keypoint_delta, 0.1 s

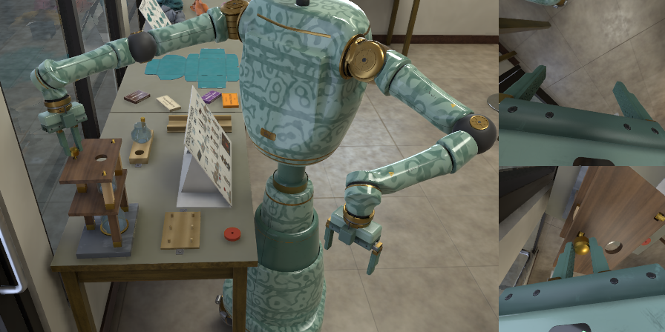R -477 727 1090, 14 98 -14, 71 0 71, 25. L 266 826 795, 0 100 0, 74 0 -67, 110. Base. Camera 1051, 2 58 82, 100 -3 0

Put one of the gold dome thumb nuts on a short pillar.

R498504502518500517484500483 L500500500 B500500500
